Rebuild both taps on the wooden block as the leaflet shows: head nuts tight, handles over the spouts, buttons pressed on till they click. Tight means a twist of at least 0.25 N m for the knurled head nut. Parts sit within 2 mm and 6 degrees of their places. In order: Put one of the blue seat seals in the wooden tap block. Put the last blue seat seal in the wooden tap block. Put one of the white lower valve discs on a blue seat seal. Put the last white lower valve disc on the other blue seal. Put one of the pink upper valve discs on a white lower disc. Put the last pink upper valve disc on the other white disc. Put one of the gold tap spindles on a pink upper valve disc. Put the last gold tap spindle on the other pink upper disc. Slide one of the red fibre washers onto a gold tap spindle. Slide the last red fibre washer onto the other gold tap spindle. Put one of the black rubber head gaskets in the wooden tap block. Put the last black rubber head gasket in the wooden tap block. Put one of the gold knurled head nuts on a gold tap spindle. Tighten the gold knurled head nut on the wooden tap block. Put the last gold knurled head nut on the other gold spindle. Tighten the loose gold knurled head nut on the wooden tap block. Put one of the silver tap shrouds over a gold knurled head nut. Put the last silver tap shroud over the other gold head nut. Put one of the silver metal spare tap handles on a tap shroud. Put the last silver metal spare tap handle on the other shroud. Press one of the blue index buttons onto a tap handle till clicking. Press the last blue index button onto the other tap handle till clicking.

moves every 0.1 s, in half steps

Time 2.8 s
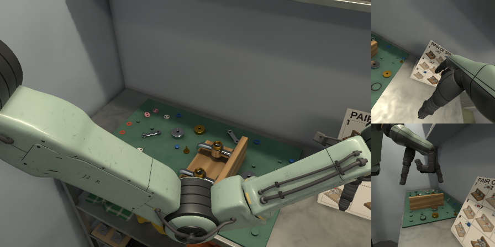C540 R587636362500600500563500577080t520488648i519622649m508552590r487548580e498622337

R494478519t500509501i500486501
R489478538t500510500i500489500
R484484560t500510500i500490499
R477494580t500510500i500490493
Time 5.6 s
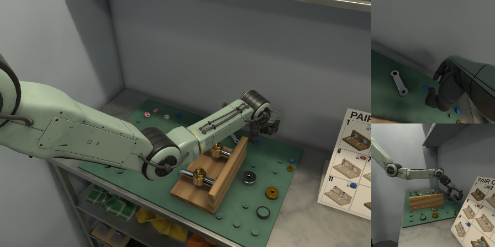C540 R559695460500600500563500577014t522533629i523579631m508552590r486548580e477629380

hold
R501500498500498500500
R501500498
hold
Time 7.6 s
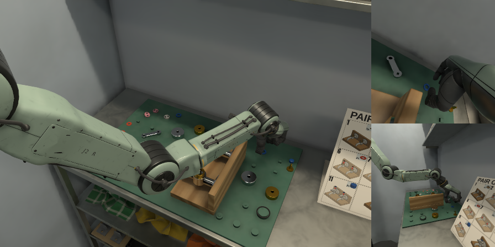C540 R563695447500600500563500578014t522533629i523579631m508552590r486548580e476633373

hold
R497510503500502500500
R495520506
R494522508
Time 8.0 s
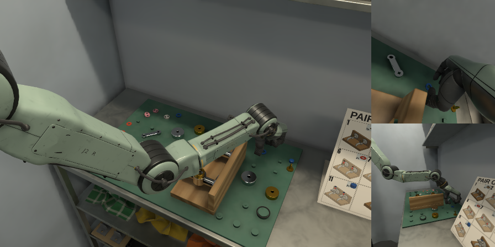C540 R562697448500600500563500577014t522533629i523579631m508552590r486548580e476633373

R495522506
R497522503
R500520500
R500514500
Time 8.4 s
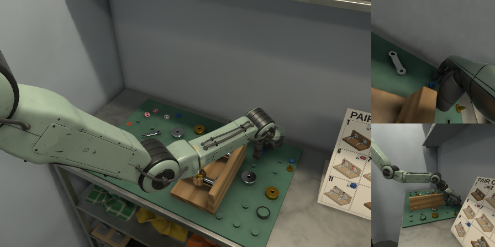C540 R562703448500600500563500577014t522533629i523579631m508552590r486548580e476633374

R500510500
R500506500
R500502500
R500502500
Ri499501500
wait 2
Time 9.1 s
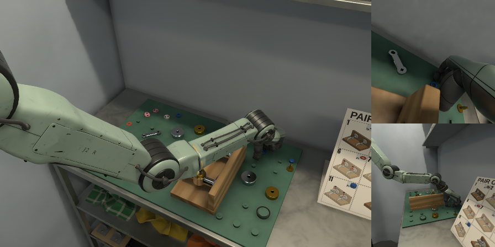C540 R562704448500600500563500577014t522533629i523579630m508552590r486548580e476632374

R500502500
R500504500
R500506500
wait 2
R500500500
R500496500t499500499i499502501
hold
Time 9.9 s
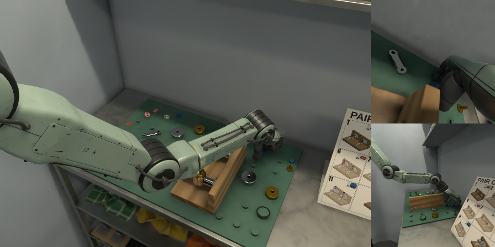C540 R562704448500600500563500577014t522533629i523580630m508552590r486548580e476633374

R500500500t500501500
Ri500498500
Rt501504501i501495500
Rt500504500i501495500
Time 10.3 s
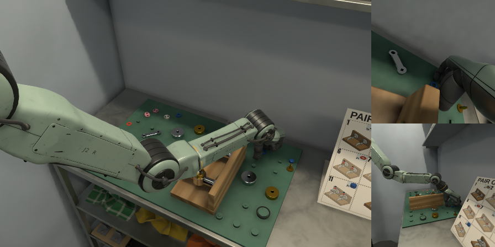C540 R562704448500600500563500577012t522534629i523579631m508552590r486548580e476633374

Ri501495500
Rt500502500i501495500
Ri500495500
Rt500497500i500499500
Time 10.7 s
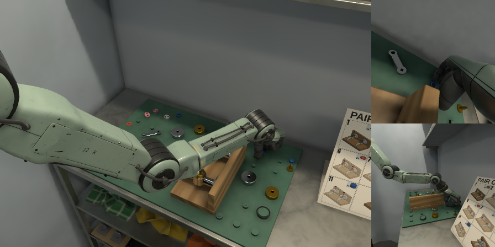C540 R562703448500600500563500577007t522537629i524574631m508552590r486548580e476632374

Rt500500498i500498498m500500499r500500499
Rt501503498i501496498m500499496r500500497
Rt501506498i501494498r500500496
Ri501494498m500500496
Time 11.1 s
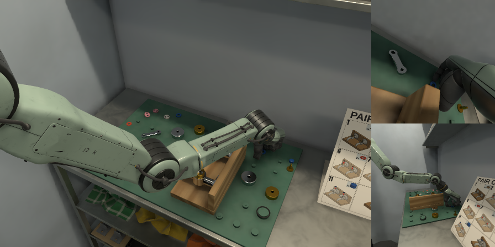C540 R562704448500600500563500577007t523536628i524573630m508552587r486548577e476633374

Rt500506498m500500496r500500497
Ri501494497m500500496r500500497
R499494502m500500496r500500497
R499490502m500500496r500501497
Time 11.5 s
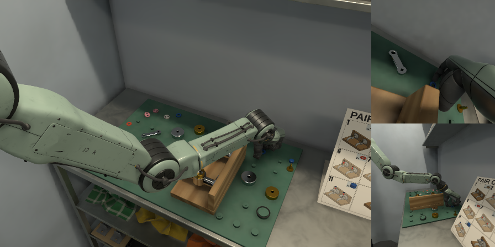C540 R562703448500600500563500577006t523536629i524572631m508552582r486549573e476633374

R500486500
R500486500m500500497r500501497
R500490500
Rm500501498r500501497
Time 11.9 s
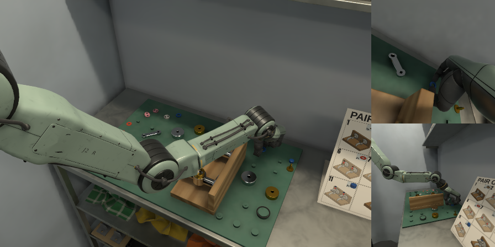C540 R562700448500600500563500577007t523536629i524572631m508552578r486550569e476633374

hold
hold
R500492500m500501499r500501499
R500480500
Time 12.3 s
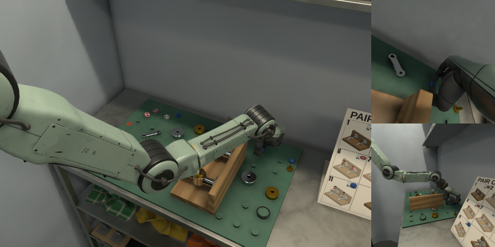C540 R562699449500600500563500577007t523536629i524572631m508553576r486551567e476633374

R498468499
R498454499
R497438497499498502500
R494426498
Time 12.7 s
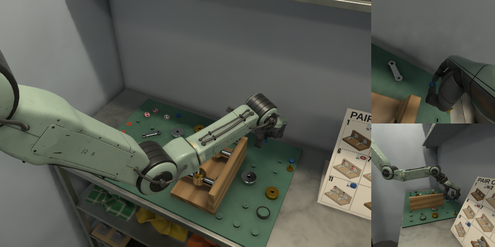C540 R561687448500600500563500578007t523536629i524572631m508554576r486551567e475634373

R487418497
R475416495
R461420490
R445432485
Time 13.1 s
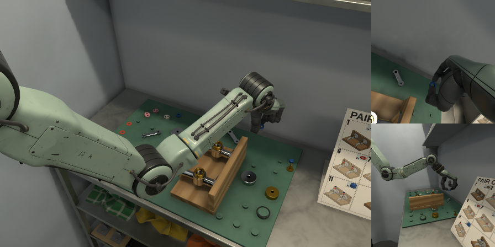C540 R554669446500600500563500578007t523536629i524572631m508554576r486551567e472635372

R427458481
R419480478
R413502476
R414520477
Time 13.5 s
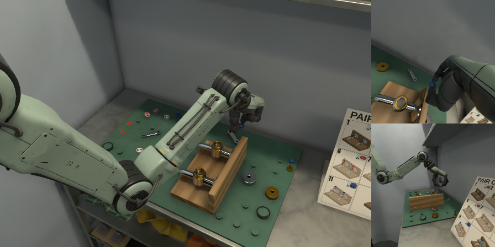C540 R536666441501600500563500578007t523536629i524572631m508554576r486551567e461643367

R423532479
R435538481
R449538486
R464534490
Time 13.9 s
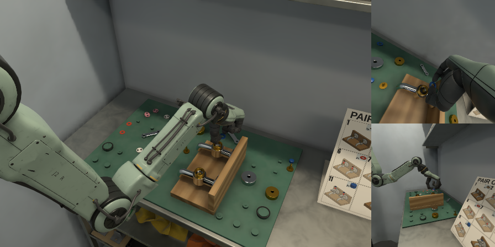C540 R523674438500600500563500578007t523536629i524572631m508554576r486551567e448648359

R477528493
R487522497
R494512498
R498508499
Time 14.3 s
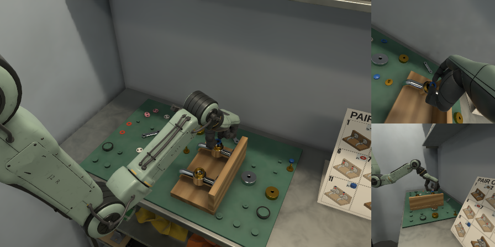C540 R520678437500600500563501578007t523536629i524572631m508554576r486551567e445650357

hold
hold
hold
R499502502
R499506504501500498500
